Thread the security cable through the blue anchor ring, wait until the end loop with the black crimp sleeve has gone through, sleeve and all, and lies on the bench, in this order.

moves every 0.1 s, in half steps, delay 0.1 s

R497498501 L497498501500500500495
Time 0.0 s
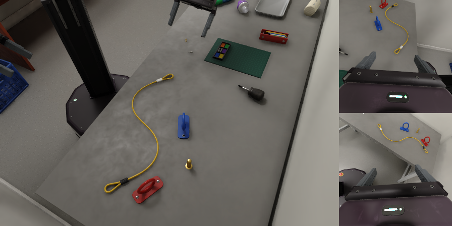C555 R388610374576564485507468405110e314564455 L508616413461566435411490544110e508510502

L492492486
R497500501 L484484460499498497487
L479478434
L474472415501498498492
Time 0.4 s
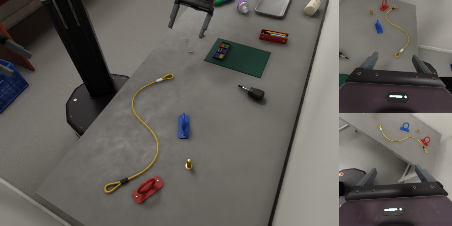C555 R388610374576564485507468405110e314564455 L507614407462566435410491543097e508511502

L470468406500498496500
L470470406500498496492
L470470406500496496500
L470468406499496497492
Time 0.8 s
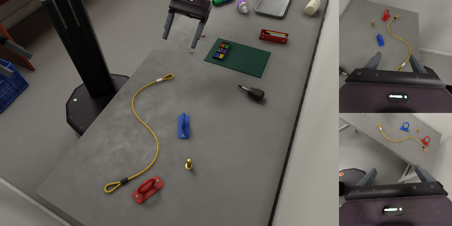C555 R388610373576564485507468405110e314564455 L501608386465567435409492541081e507520496

L470468406499498497500
L471468407500498496492
L470468406500496496500
L470470406500496496492
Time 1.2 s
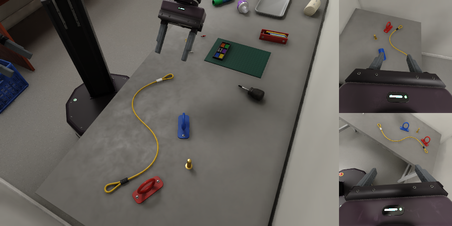C555 R388610373576564485507468405110e314564455 L496602367467568434408495540065e505530483

L470470406
L471468407499498497492
L471468407500496496500
L469468407500496496492
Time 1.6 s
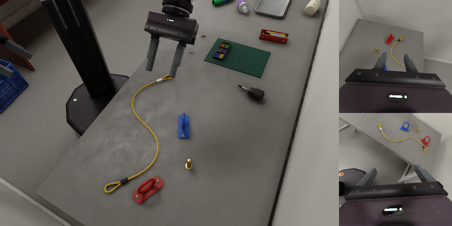C555 R388610373576564485507468405110e314564456 L489595343471569433407497537049e501535465

L469470407e461502408
L471470411499496497497
L475474425500496496500
L481478445
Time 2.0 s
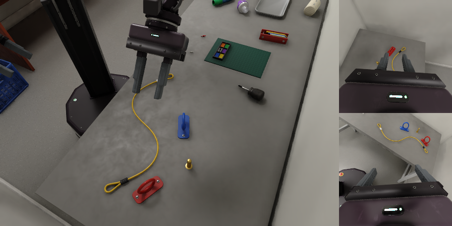C555 R387610373576564485507469405110e314564456 L483589322474569433406499535038e494535446

L488486470
L496494491
hold
hold
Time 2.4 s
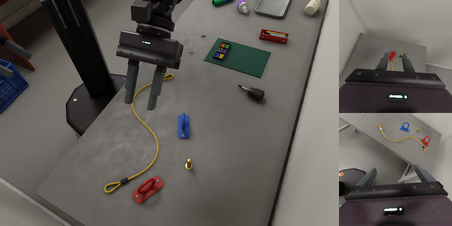C555 R387610373576564485507469405110e314564456 L481587316475570433406500535038e490532437

hold
hold
hold
L495496504
hold
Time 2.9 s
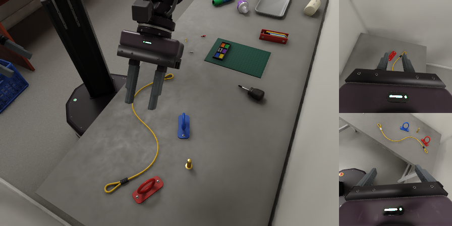C555 R387610373576564485507469405110e314564456 L481587316475570433406500535038e490532437

hold
hold
hold
R499502502 L499502502
R499510502e500512496 L499508502e496512495
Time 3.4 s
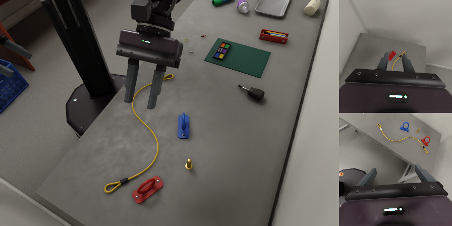C555 R387610373576564485507468405110e314564456 L481587316475570433406500535038e490533438

R499520502e500524496 L498518503e498524496
R499528502e500534496 L498530503e498532496
R499538502e502540497 L499538502e498536496
R499548502e502542497 L499546502e496542495
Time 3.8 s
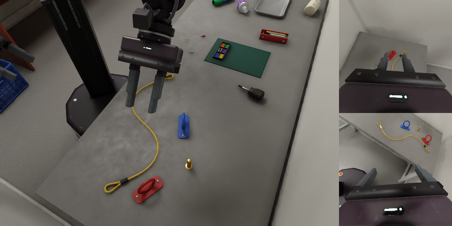C555 R387615373576564485507468405110e314568456 L481592316475570433406500535038e490537438

R499552502e503542495 L499550502e494542494
R499544502e502542497 L496544502e496540495
R499538502e500542496 L496536502e498540496
R498538503e500542496 L498536503e498540496
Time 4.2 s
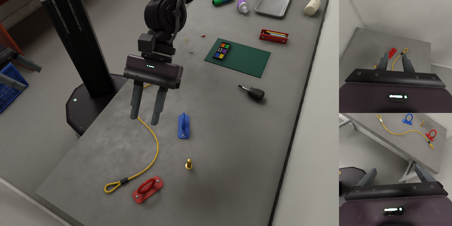C555 R388626373576564485507468405110e314578456 L481603316475570433406500535038e489547438

R498540503e500542496 L499538502e498540496
R499540502e501542494 L499540502e497540494
R499542502e501542494 L499540502e496540495
R497538501e501542494 L499538502e498540496
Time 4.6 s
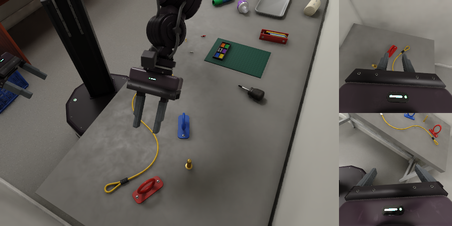C555 R387635374576564485507468405110e314587456 L481612316475570433406500535038e489556438

R499538502e500542496 L498538503e498540496
R499538502e500542496 L498538503e498538496
R499540502e503542495 L499538502e498538496
R499538502e503542495 L499536502e498538496
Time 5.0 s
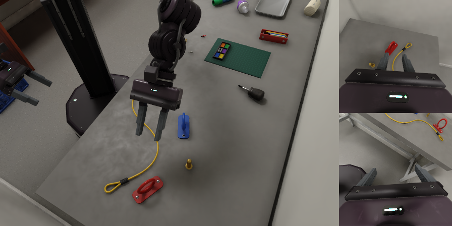C555 R387644374576564485507468405110e314596456 L481621316475570433406500535038e490565438

R499538502e500542496 L499538502e498540496
R499542502e500542496 L499540502e498542496
R499542502e500542496 L496540502e498542496
R499538502e500542496 L498538503e498540496
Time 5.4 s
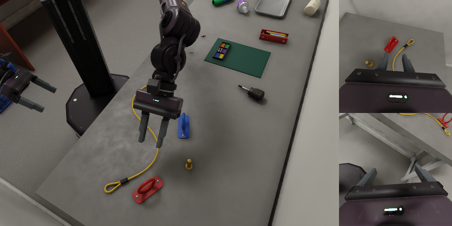C555 R387652374576564485507468405110e314605456 L481629316475570433406500535038e490575438

R497536501e500542496 L499536502e498538496
R497530501e500542496 L499528502e500536496
R500520500e500532496 L499518502e499528497
Re500516496 L499508502e498514496
